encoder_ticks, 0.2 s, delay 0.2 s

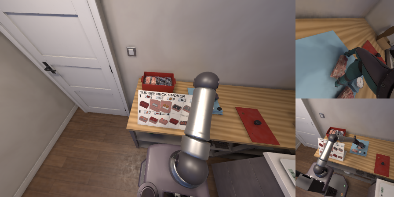R joints 10 65 -24 71 -17 24 67, 637 -326 47, 0 1 -100, 37 -93 -1, 96, tips 15 -11 123, 23 101 126, 6 105 125, -10 40 66, -21 39 60. Torso joints 794. Base. Camera 17 162 792, 60 8 -80, 13 -99 0
2162,2784,1778,2850,1854,2318,2807,96,15,-11,123,23,101,126,6,105,125,-10,40,66,-21,39,60,794,0,0,2048

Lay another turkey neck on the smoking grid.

2160,2803,1773,2846,1856,2306,2815,96,15,-9,124,23,106,125,6,102,125,-10,40,66,-21,39,59,794,0,0,2048
